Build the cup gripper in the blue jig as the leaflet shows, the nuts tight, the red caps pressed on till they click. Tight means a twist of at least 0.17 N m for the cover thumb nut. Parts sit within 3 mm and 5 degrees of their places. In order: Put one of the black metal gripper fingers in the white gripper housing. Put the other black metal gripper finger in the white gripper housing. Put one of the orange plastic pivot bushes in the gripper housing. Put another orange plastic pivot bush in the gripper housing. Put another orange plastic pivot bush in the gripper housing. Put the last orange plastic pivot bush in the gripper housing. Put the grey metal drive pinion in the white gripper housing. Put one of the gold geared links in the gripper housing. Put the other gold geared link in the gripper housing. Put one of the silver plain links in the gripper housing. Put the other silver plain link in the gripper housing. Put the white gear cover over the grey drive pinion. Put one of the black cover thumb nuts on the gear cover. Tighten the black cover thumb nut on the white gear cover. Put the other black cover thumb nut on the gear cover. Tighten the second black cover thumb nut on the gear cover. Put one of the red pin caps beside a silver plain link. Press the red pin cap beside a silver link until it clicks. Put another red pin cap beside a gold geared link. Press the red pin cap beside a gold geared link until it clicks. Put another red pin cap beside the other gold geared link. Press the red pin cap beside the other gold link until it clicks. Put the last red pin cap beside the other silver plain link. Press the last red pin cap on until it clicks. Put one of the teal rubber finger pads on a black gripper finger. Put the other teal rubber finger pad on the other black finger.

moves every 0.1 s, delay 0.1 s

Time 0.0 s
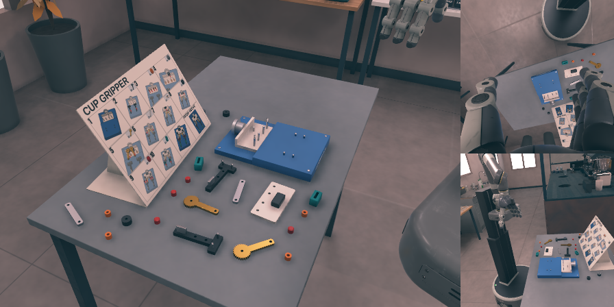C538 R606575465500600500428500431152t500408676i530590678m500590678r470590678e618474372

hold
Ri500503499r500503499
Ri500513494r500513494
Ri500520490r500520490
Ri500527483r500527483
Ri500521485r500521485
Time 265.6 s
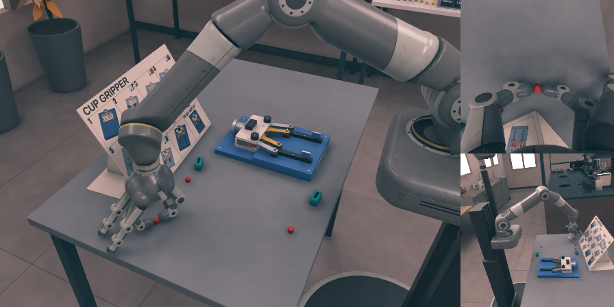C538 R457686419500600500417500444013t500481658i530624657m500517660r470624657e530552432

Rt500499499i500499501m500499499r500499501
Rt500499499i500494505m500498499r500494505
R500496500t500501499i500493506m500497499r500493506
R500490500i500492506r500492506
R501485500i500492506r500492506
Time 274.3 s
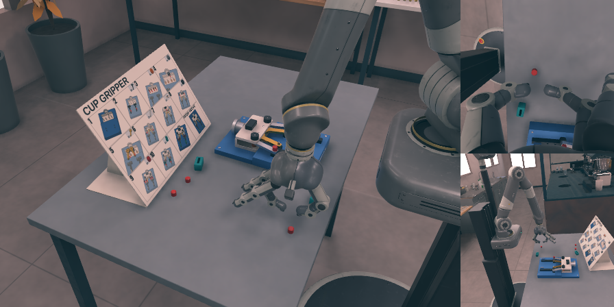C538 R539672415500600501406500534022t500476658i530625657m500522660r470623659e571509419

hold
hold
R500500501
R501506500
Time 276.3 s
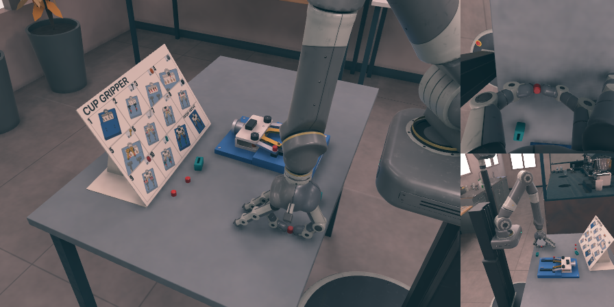C538 R540686413500600500406500534012t500481658i530625657m500516660r470622659e556519416

Rt500500499i500496504m500498498r500500499
R500500500i500493506r500498502
R500496500t500502499m500497499r500497502
R500490500i500495504r500498502
R500485500i500496503r500499501
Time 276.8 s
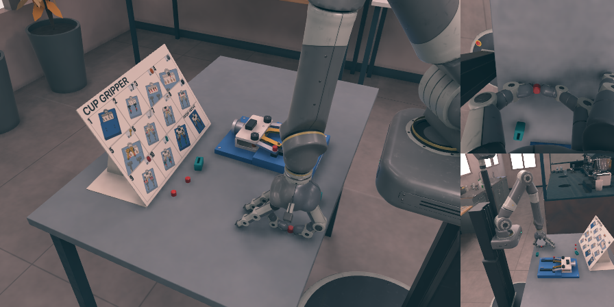C538 R540685413500600500406500534012t500480658i530619662m500516659r470618663e557519416

R500483503i500496503
R500485513500499500500i500496503r500501499
R500489524500497500500
R500490536500493500500
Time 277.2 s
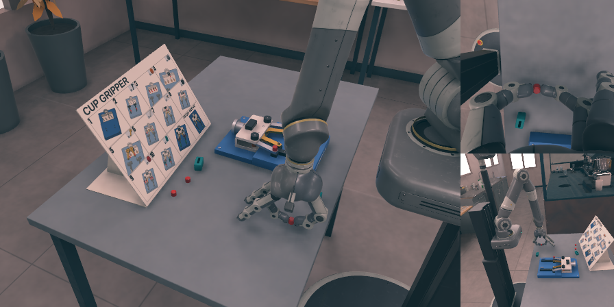C538 R540678415500600500406500534011t500480658i530614665m500515660r470617664e564514419

R499490544500489499500i500498501r500498501
R499489550500485500500e513494532
R499489553500483500500r500497502e514495527
R500490553501483500500i500499501r500496503e515497528
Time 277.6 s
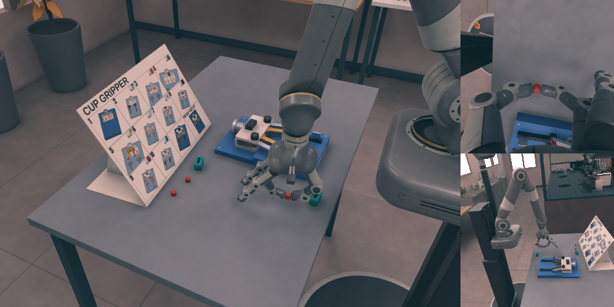C538 R539673437500600500401500514011t500480658i530611667m500515660r470614665e571510435

R500490552501483500500e515498529
R499491552500482499500
R499491555500482499500
R499492556501483500500
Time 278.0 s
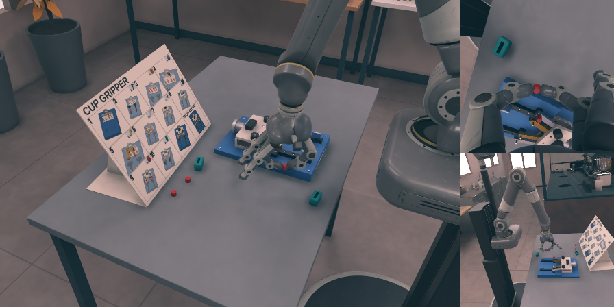C538 R538669457500600500400500491011t500481658i530611668m500515660r470611668e576509446

R500493552501485500500
R500496544501489500500
R499501535501493500500
R500505524
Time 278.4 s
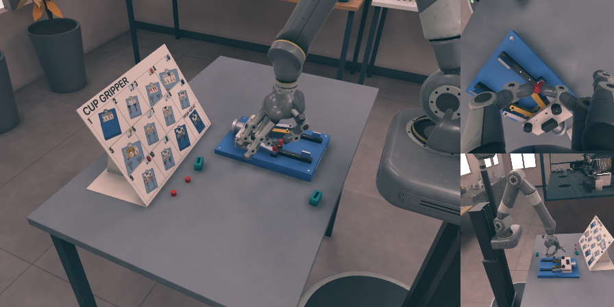C538 R538667480500600500405500468011t500481658i530611668m500515660r470611668e580511458

R500507512
R500507503500500500500
hold
R500501500
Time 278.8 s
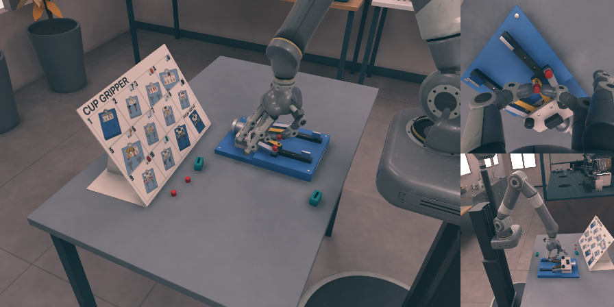C538 R538670486501600500406500466011t500481658i530611668m500515660r470611668e579514463

hold
hold
R500501499
R501502499
R501503500
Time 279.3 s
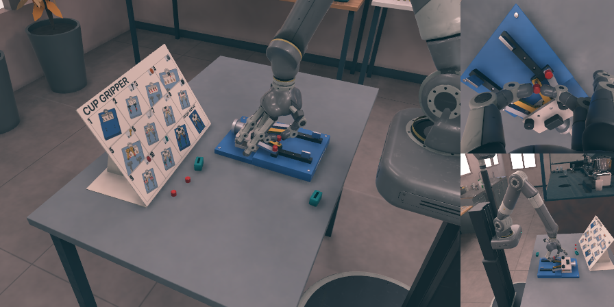C538 R537670486500600500406500466011t500481658i530611668m500515660r470611668e579514463

R501503500
R500503500
R500504500
R500504500
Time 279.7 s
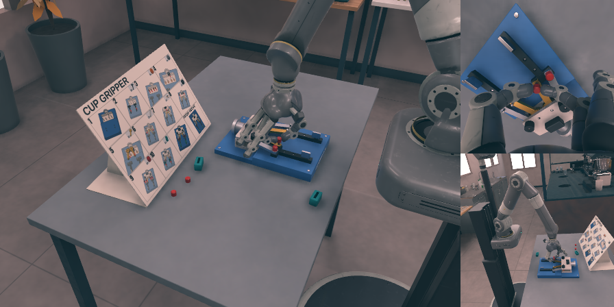C538 R538671486500600500406500466011t500481658i530611668m500515660r470611668e578515463

hold
hold
R500500500
hold
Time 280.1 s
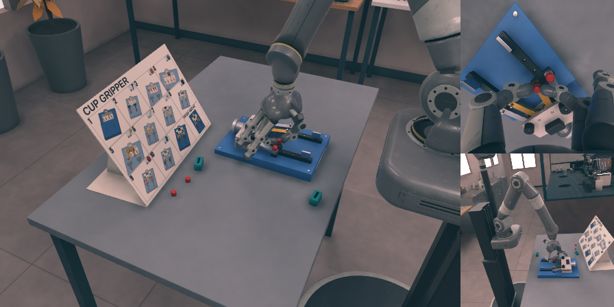C538 R538672486500600500406500466011t500481658i530611668m500515660r470611668e577515464

hold
Ri500501499
R500501500t500501500i500500499m500499500
Rt500499500i500500501m500501500
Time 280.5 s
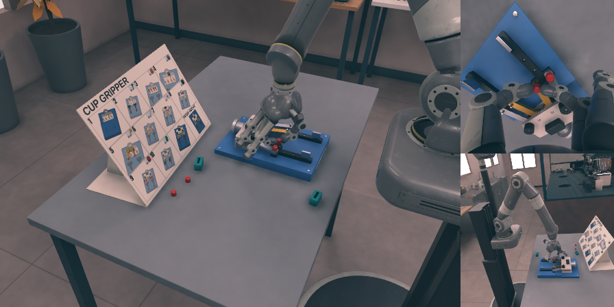C538 R538672486500600500406500466011t500481658i530611668m500515660r470611668e577515464

R500499500t500498500m500502500
R500497500t500496500m500504500
R500496500t500495500m500504500
R501492500t500497500i500504497m500504500r500505497
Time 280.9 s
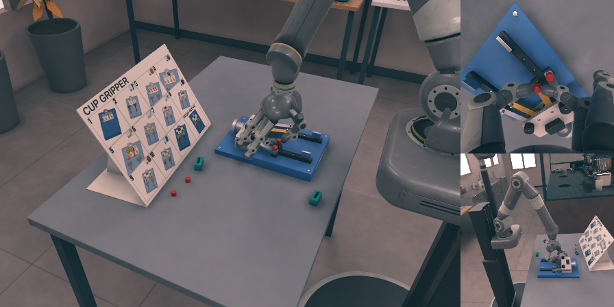C538 R538672486500600500406500466015t500479658i530611668m500518660r470611668e577515464

R502489500i500509493r500509493
R505490501i500511492r500510492
R508493503i500509493m500501500r500508493
R510498505i500505495r500506495
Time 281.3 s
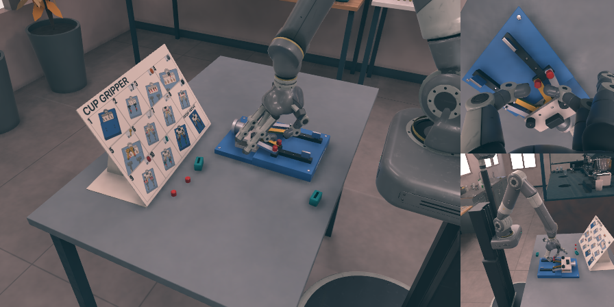C538 R539668486500600500406500466022t500476658i530620661m500521660r470620661e582512462

R511502504i500503497
R507505502i500503497r500502498
R502506501i500503497
R500507500
